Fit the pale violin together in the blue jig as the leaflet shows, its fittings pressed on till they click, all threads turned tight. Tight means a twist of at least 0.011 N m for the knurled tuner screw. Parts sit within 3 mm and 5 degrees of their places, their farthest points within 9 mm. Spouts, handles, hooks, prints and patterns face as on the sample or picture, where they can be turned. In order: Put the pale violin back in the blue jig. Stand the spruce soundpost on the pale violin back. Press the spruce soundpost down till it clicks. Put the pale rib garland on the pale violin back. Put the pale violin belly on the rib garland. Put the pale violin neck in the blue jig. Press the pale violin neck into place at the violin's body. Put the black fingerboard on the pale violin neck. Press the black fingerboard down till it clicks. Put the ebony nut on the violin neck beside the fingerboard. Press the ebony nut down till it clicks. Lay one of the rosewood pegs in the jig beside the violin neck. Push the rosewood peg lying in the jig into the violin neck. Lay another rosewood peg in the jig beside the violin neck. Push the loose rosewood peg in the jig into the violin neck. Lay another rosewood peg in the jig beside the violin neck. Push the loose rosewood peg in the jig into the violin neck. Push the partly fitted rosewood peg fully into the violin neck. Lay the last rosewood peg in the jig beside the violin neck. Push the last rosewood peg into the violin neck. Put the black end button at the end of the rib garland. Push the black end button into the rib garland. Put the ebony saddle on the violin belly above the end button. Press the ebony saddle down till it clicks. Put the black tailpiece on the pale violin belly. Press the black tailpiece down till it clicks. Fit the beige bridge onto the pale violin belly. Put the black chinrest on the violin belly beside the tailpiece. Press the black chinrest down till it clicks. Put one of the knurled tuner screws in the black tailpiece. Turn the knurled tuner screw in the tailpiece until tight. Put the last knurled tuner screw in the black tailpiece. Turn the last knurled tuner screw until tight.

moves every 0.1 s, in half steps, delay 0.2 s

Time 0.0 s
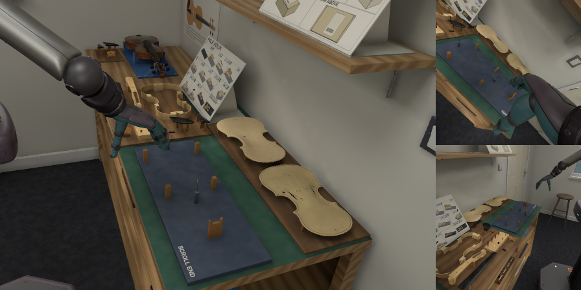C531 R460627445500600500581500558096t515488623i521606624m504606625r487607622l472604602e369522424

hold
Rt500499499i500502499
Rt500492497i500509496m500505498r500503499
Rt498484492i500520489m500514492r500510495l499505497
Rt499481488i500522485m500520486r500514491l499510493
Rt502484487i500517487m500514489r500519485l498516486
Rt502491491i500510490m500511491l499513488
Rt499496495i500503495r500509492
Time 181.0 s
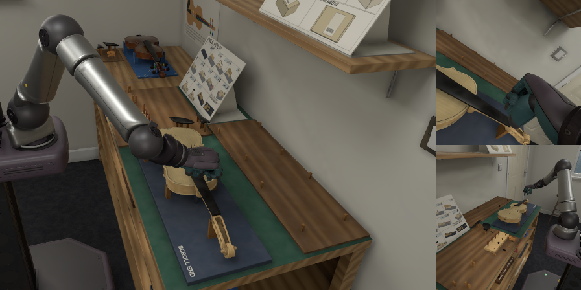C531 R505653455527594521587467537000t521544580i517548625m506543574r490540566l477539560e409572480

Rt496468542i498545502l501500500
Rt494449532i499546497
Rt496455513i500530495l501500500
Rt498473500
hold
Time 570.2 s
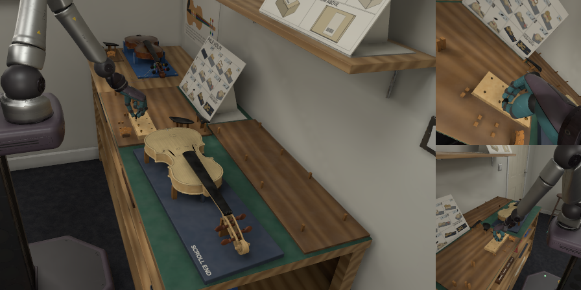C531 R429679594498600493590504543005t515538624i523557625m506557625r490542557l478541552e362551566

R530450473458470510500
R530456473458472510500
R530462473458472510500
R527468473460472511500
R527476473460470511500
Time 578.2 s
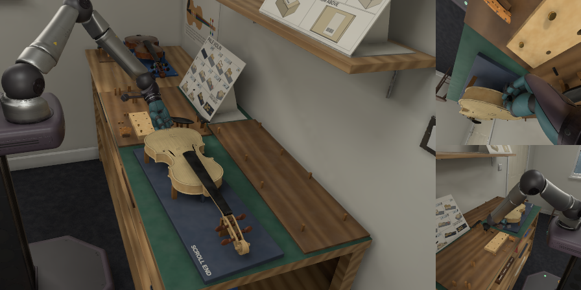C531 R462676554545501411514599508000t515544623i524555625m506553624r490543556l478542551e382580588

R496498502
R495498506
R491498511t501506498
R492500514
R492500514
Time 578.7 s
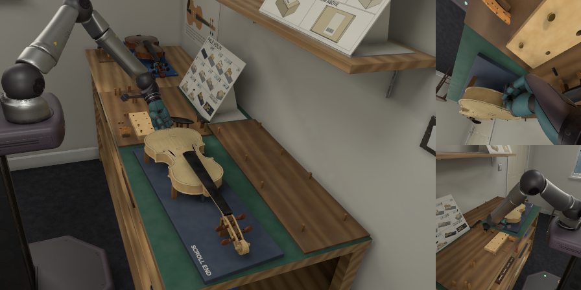C531 R462676555545501411514599508000t515544622i524555625m506553623r490543556l478542551e382580588

R491500511
R494498508
hold
hold
hold
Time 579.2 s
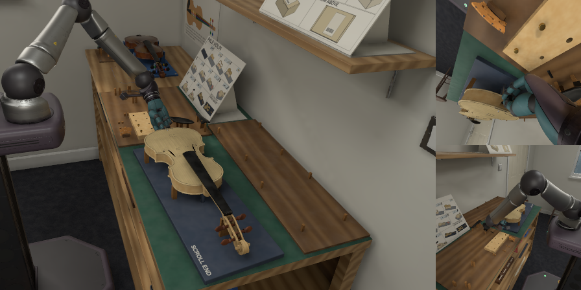C531 R460676558545501411514599508000t515545622i524554625m506553623r490543556l478542551e381580589

hold
R496488502t501504499
R492476509501500498500t501503499i499497499m500499500
R485460522507504498500
R481452531514510496500t500502499
R476458532523518493500
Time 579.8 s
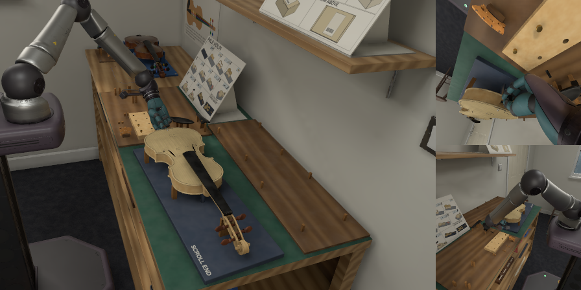C531 R460674559545501411515599509000t515545623i524554625m506553624r490543556l478542551e380578588

R475470531532522492500i499498499
R475480528536526490500
R476486527539528490500
R477488525540528489500i500498500r500500501l501499501
R476490524540528489500
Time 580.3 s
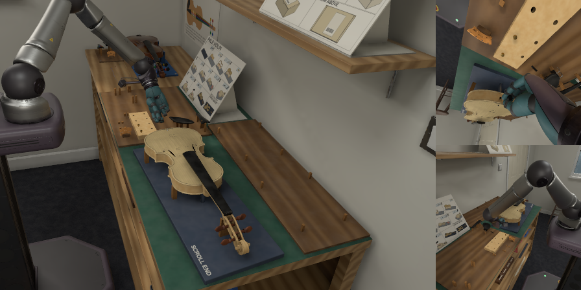C531 R455668565534516407521595524000t515544622i523554624m506553624r490543556l478542551e378569582

R476488524540528489500
R476490524542530490500
R476488524542530490500
R477488522542528490500
R475488521540528489500
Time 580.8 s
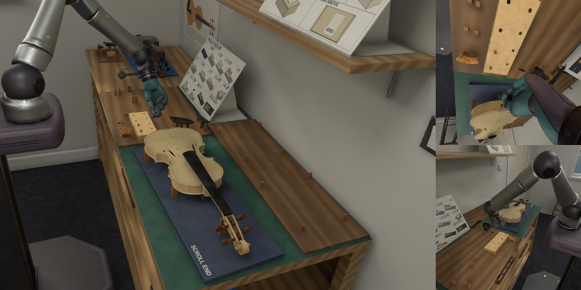C531 R450667570519537409534585541000t515544622i524554625m506553624r490543557l479541552e376562577

R474490520540528489500
R472490521540528489500t501502500
R475490521542528490500
R475490521542528490500
R474492520542530490500t500503499
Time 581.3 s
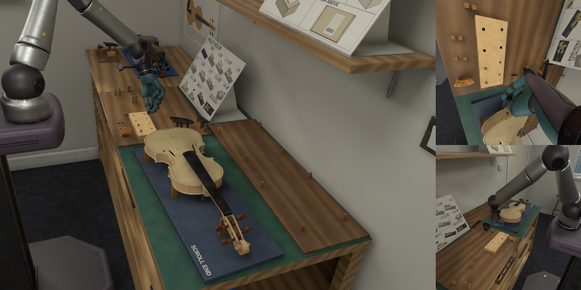C531 R444666576505562422551566556000t515544623i524554625m506553624r490543557l479541552e372554569

R474496520540530489500
R474498520540528489500
R472504521540528489500
R471506520540528489500
R470512522542528490500
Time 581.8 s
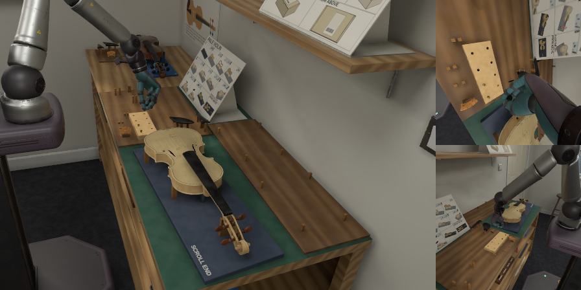C531 R439666582497581442567545560000t515544623i524554625m506553624r490543557l479541552e368548562

R471516520542528490500i499497499
R471522520540528489500
R470528522540528489500
R468532523540528489500i499498499
R470534522540528489500
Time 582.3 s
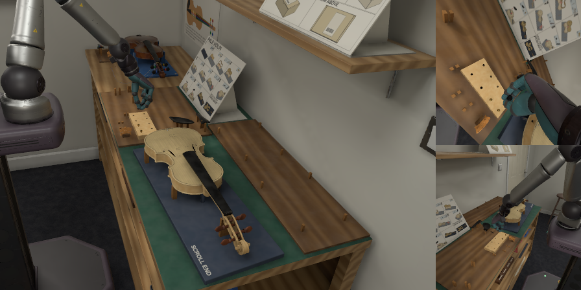C531 R433670588495595468580523555000t515544623i524554625m506553624r490543557l479541552e363547561

R470538522540528489500
R471542520539526490500
R477542515529520493500
R487538507
R494528501508506499500
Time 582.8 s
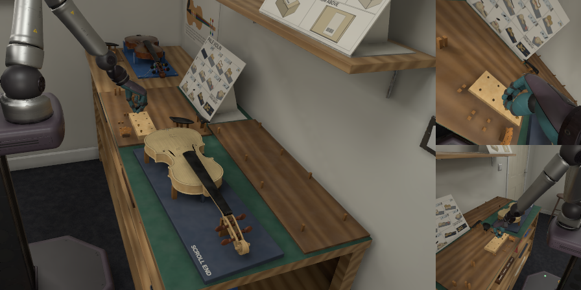C531 R427677594499600495591503542000t515544623i524554625m506553624r490543557l479541552e360551566

hold
hold
hold
hold
hold
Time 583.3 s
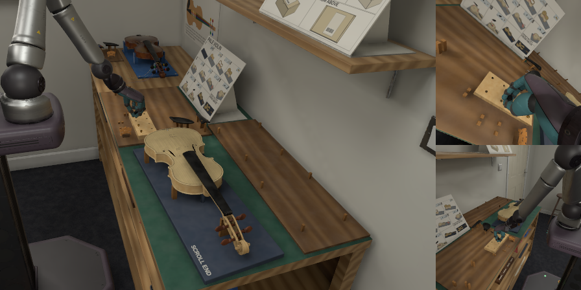C531 R426682595500600500592500539000t515544623i524554625m506553624r490543557l479541552e362553569

hold
R497506500
R497514500
R496520502498500499500
R497520500
R497518500t500503499
R498514499
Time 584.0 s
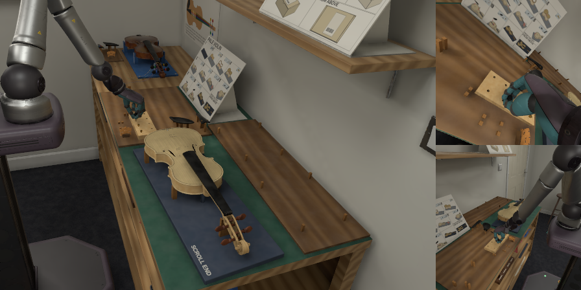C531 R426685595500600500592500539000t515544623i524554625m506553624r490543557l479541552e362555572

hold
hold
hold
Rt501503499
hold
hold
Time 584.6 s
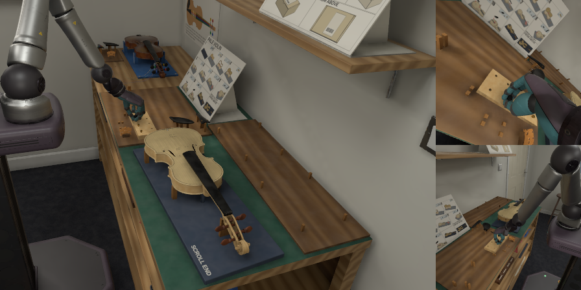C531 R426686595500600500592500539000t515544623i524554625m506553624r490543557l479541552e362557573

R498502496
Ri500499500
Rt500501500
Rt500499500i500501500m500501500
Rt500498500i500502500m500502500
hold
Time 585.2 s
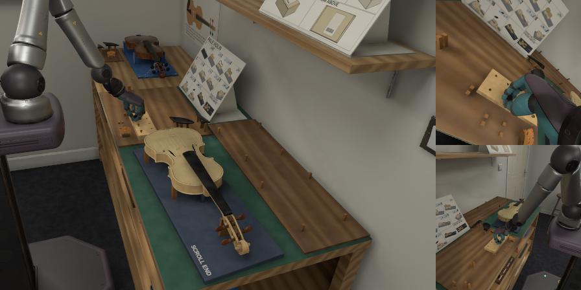C531 R426686595500600500592500539000t515544623i524554625m506553624r490543557l479541552e362556573

hold
Ri500502500m500501500
Rt500499500
Rm500501500
Ri500502501m500501501
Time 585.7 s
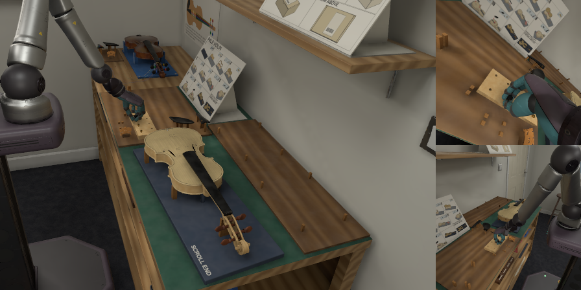C531 R426686595500600500592500539000t515543623i524555624m506554623r490543557l479541552e362557573

hold
Rm501501501
hold
R500502497
Rm500501500
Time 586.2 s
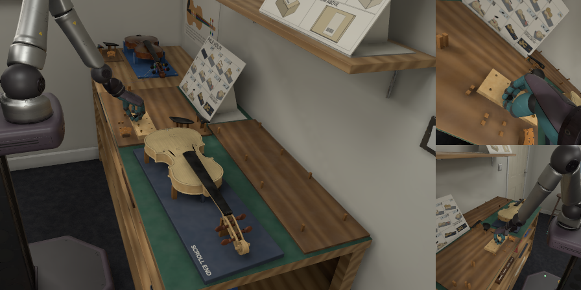C531 R426686595500600500592500539000t515542623i524555624m506555624r490543557l479541552e362556573

Ri500503501
hold
hold
R500490497
R497476503i500503501
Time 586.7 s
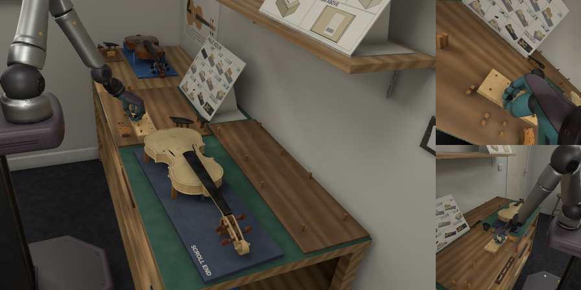C531 R426686595500600500592500539000t515542623i523556624m506555624r490543557l479541552e362556573

R490466525
R480464553
R468470587i499499500
R459478611i499498500
R455484626m500499500
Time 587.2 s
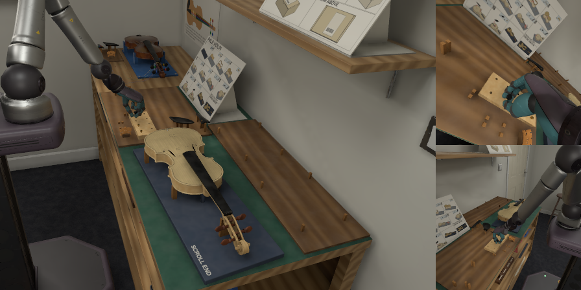C531 R424682600500600499592500539001t515542623i524559626m506556624r490543557l479541552e353556572

R453486632i500497499
R452486633
R450488632i500497499
R455490623i499498499m500501500
R460496607503498500500e453568526
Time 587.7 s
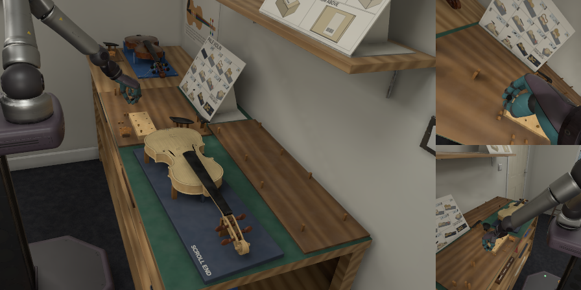C531 R416679625500600499592500538000t515542623i524557625m506554624r490543557l479541552e334569579

R471508577e471556523
R481518546
R491518521m500502501
hold
Ri500498499
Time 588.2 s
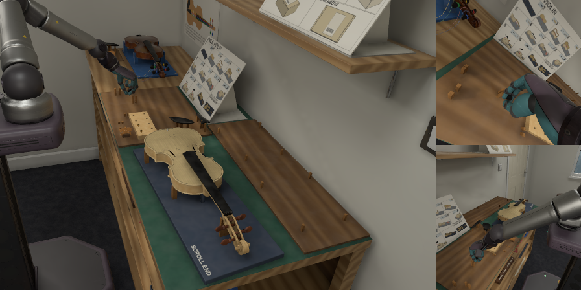C531 R409680643500600500592500539000t515542623i523556625m506554623r490543557l479541552e328579583

hold
hold
Rm501501501
hold
Ri499500500
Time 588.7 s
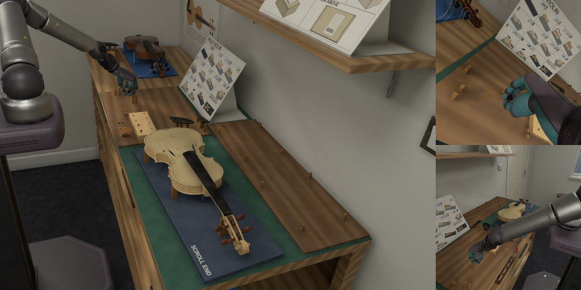C531 R409681644500600500592500539000t515542623i524555624m506556624r490543557l479541552e328580583

Ri500500501
Rm500500499
Rm500499499
Ri500500499
hold
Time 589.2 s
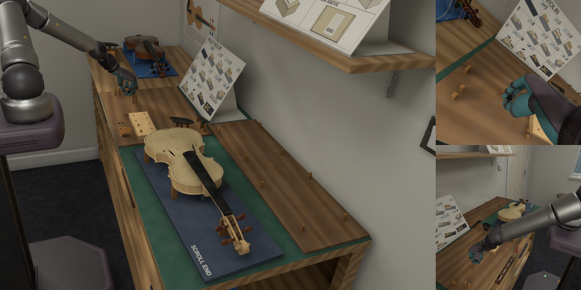C531 R409681644500600500592500539000t515542623i524556625m506556624r490543557l479541552e328579583

hold
Ri499500500
Ri499499500
hold
hold
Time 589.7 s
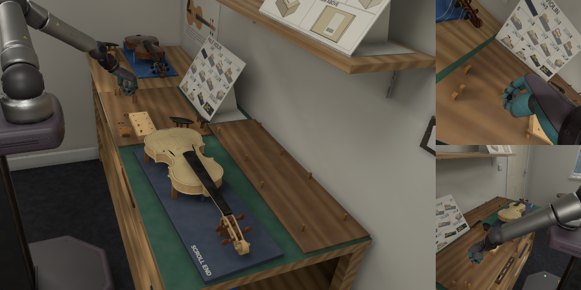C531 R409681644500600500592500539000t515542623i524557625m506555623r490543557l479541552e328579583

R500506500
R500512500499502502500
R502516501
R500514500m500500501
R503510500
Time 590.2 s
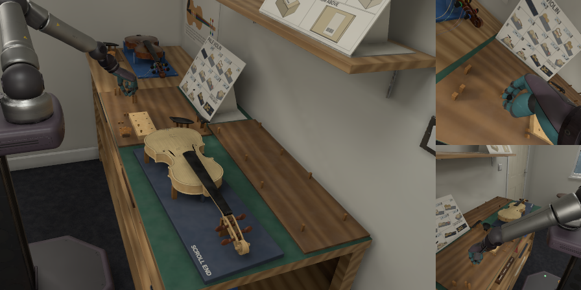C531 R409682644500600500592500539000t515542623i524557625m506555623r490543557l479541552e329581584

R503504500
R506500499i500498499
R504498501m500501500
R504498501
Ri499499500
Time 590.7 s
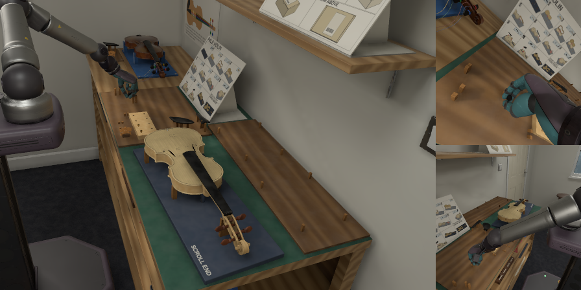C531 R410684644499600500592501538000t515542623i524556624m506554624r490543557l479541552e329582585

Rm500502501
Ri499500500m500503501
hold
hold
Ri500499500m500504501
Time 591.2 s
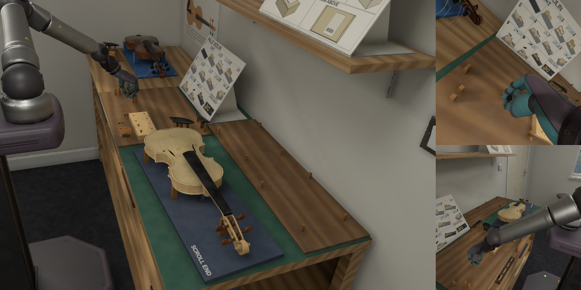C531 R410684645499600500592501538000t515542623i523556625m506554623r490543557l479541552e330582585

hold
Rm501504502
Ri500499500
hold
hold
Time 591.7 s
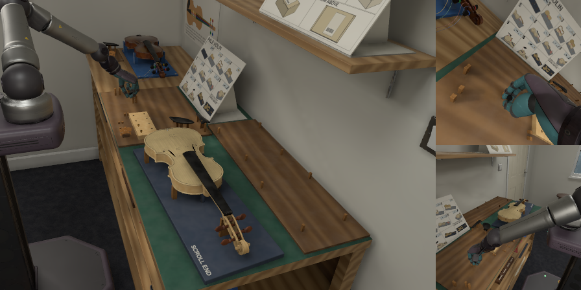C531 R410684645500600500592501538000t515542623i523556625m506555623r490543557l479541552e330582585

Rt500499500i500501500m501505502
R503500500i500501499
Rt500499500
R504500501i500501500m501506502
R506500502
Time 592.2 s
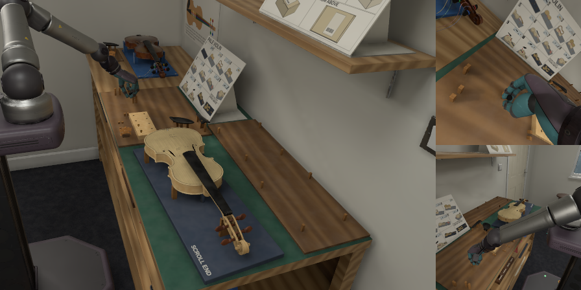C531 R410684644500600500592501538000t515541623i524557624m506555623r490543557l479541552e330582585

Ri500502500m500507502
hold
Ri500503501
Rm501506503
hold
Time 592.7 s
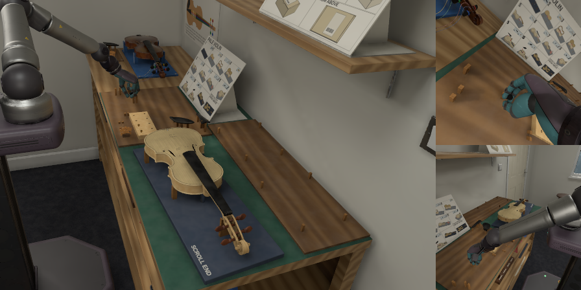C531 R411684645500600500592501538001t515540623i524557624m506557623r490543557l479541552e330582585

hold
hold
hold
R497498495i499501500
R492496494500498500500i499500500m501503501
